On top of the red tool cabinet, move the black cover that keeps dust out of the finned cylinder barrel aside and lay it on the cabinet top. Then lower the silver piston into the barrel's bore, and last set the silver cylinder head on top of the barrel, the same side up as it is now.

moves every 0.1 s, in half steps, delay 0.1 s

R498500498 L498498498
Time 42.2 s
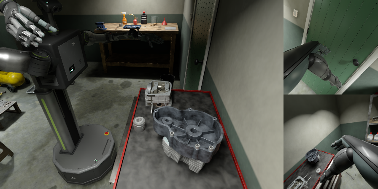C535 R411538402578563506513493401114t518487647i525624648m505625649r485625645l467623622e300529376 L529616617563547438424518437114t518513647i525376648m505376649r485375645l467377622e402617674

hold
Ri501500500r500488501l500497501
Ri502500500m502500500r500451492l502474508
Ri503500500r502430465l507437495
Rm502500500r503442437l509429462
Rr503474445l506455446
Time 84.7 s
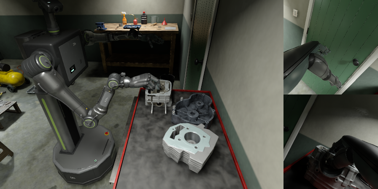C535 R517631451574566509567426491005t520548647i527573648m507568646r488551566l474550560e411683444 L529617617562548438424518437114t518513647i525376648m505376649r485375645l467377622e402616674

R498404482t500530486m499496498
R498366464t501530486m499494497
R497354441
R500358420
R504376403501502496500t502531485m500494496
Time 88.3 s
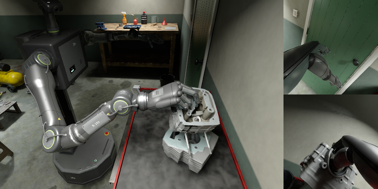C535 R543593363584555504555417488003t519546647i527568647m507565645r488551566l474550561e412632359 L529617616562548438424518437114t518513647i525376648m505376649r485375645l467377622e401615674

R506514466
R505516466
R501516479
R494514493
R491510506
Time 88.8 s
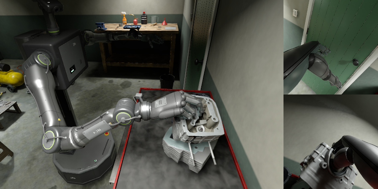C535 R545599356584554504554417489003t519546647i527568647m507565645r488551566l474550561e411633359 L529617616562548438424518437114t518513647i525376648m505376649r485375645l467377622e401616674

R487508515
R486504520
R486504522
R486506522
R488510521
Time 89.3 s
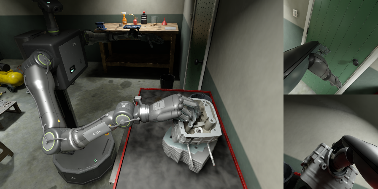C535 R544603359584553504553416489001t519547647i527568647m507564645r488551566l474550560e410636360 L529616616562548438424518437114t518513647i525376648m505376649r485375645l467377622e401615674

R488512519t504530486
R490512519
R490512519
R489512517
R492510512t505527487
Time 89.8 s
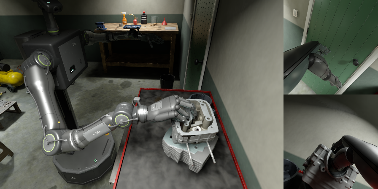C535 R543607362585553504553416489000t518550646i527567646m507563644r488551566l474550560e408640361 L529616617562548438424518437114t518513647i525376648m505376649r485375645l467377622e401616674

hold
hold
hold
R496500499i499494498
Rt505526488
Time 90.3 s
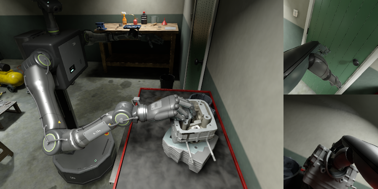C535 R542608364584555503555417491000t518551646i527566646m507563644r488551566l474551560e408640362 L529617617563547438424518437114t518513647i525376648m505376649r485375645l467377622e402616674

hold
R498498498503500495500
R498496498495500495500
R498496498487500497500
R498494500481500498500m500497498
R500494500477500499500i498493497
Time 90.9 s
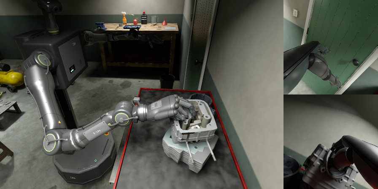C535 R542608364583555500555417495000t520551645i527567646m507563644r488551566l474551560e408641362 L529617617562548438424518437114t518513647i525376648m505376649r485375645l467377622e402616674

R500492502475500500500t503524489
R498488502477500499500
R495484503482500500500
R493486504488500501500t502523489
R493490504
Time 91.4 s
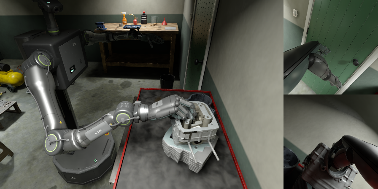C535 R543609363583555491556417508000t520552645i526567646m507563644r488551567l474550560e409641362 L529617616562548438424518437114t518513647i525376648m505376649r485375645l467377622e402616674

R493494504
R495496503
R495496503t502522490
hold
Rt501522490
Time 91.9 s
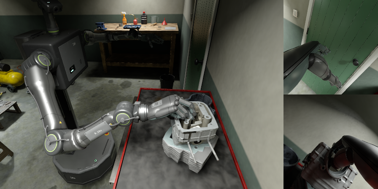C535 R543610363583555490556417510000t520553645i526567646m507563644r488551567l474550560e409641363 L529616617562548438424518437114t518513647i525376648m505376649r485375645l467377622e401616674

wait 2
R498498500499500504500t500511496i500496499m500498499
R498496500499500506500t501500500i500499500m500499500
R498494500503498512500t500499500i500501500m500501500
R496494501506496517500
R496494499510494524500t500501499i500501500m500502500
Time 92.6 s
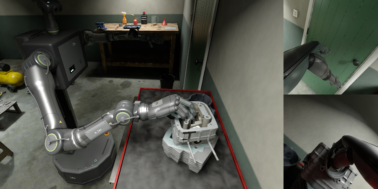C535 R543609363582557490558419510000t521550646i526568646m507563644r488551567l474550560e409640362 L529616617563548438424518437114t518513647i525376648m505376649r485375645l467377622e402616674

R493492497515492529500t500501499i500502500m500502500
R493488495520490532500t500497500i500506501m500505501r500500501
R489486496524488531500t498485501i501513502m500512503r500499502l500499502
R488486494524486531500t498478501i501516503m500516504r500498507l501498506
R488488494524486531500t497475500i501515502m500515503r500499504l500498504
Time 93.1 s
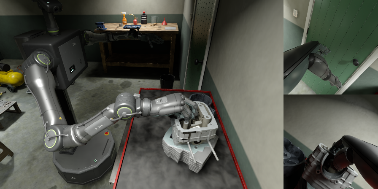C535 R542609364569572502572431506012t520543647i527575647m507570646r488551568l474549561e413632360 L529617617563548438424518437114t518513647i525376648m505376649r485375645l467377622e402616674

R490492494524486531500t498477501r500497505l501498506
R490496494523488528500t498480501i501503500m500505501r500498504l501499505
R491492496519490522500t500499501r500498504
R489490498516492517500t501506501i500498500
R485484497t501507501i500498500r500500502l500500501
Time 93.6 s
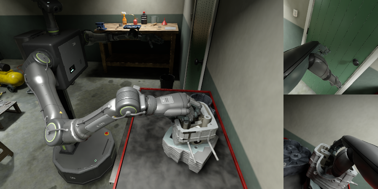C535 R540608364552583521584446503051t517518647i528589649m507586649r488547576l475546570e418622358 L529617617562548438424518437114t518513647i525376648m505376649r485375645l467377622e402616674

R483476498505498505500i500497500r500501502l500500501
R487464497
R491450496i500499500
R484432485
R472422467t500498500i500502500m500502500
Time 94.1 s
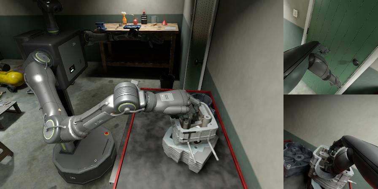C535 R537603363548584525587450502043t518525648i528586649m507586649r488548578l474547571e419617357 L529616617562548438424518437114t518513647i525376648m505376649r485375645l467377622e402616674

R451428439t500495500i500505500m500506500
R436442418t500491500i500509500m500509500
R425454404t500489500i500510500m500510500
R422462401t500489500i500511500m500510500
R428464408t500489500i500511500m500510500
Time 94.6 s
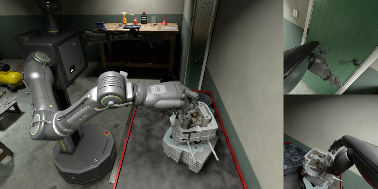C535 R528590351548584525587450502060t518517648i528595649m507595649r488548578l474547571e413606350 L529616617562547438424518437114t518513647i525376648m505376649r485375645l467377622e402616674

R436468418t500491500i500508500m500508500
R449474438m500505500
R461480454i500502500
R477488472
hold
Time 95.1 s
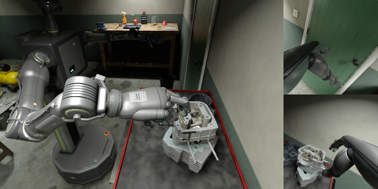C535 R516584335548584526587450502084t518505648i528606649m507606649r488548578l474547571e402598344 L529616617563548438424518437114t518513647i525376648m505376649r485375645l467377622e402616674

R495496497
hold
hold
hold
hold
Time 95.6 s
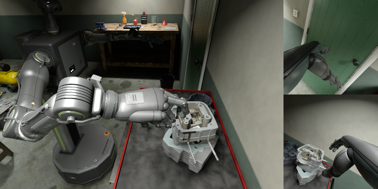C535 R515583333548584525587450502084t518504648i528607649m507606649r488548578l474547571e402597343 L529616617562548438424518437114t518513647i525376648m505376649r485375645l467377622e402616674

hold
R500502498
hold
hold
hold
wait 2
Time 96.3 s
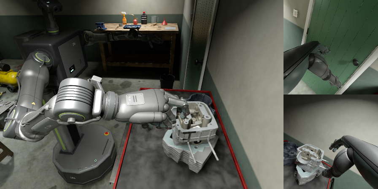C535 R515583333548584525587450502084t518504648i528607649m507606649r488548578l474547571e402597344 L529616617563548438424518437114t518513647i525376648m505376649r485375645l467377622e402616674

hold
hold
hold
hold
hold
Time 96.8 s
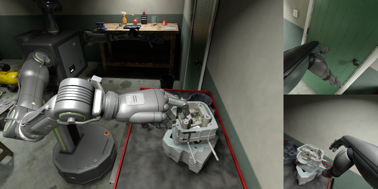C535 R515583333548584525587450502084t518504648i528607649m507606649r488548578l474547571e402597344 L529616617563548438424518437114t518513647i525376648m505376649r485375645l467377622e402616674

done
